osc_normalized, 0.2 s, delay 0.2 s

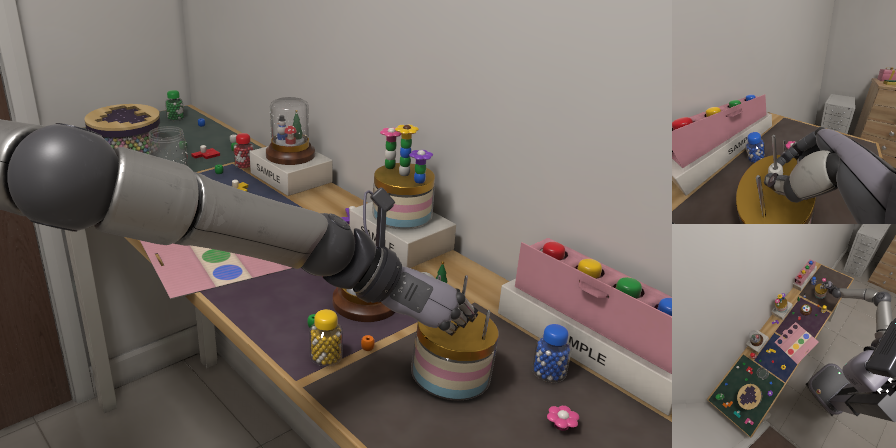R 676 -341 105, 67 31 -68, 42 -91 0, 5, tips 14 28 104, 13 52 105, 5 38 53, -9 37 47. Base. Camera 281 -964 609, 31 83 -47, 94 -35 1

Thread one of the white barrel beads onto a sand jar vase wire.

[-0.001, 0.005, -0.013, 0.000, 0.000, 0.000, 0.92, -0.006, -0.076, 0.019, -0.007, 0.069, 0.019, 0.000, 0.000, 0.000, 0.000, 0.000, 0.000, 0.000, 0.000, 0.000]
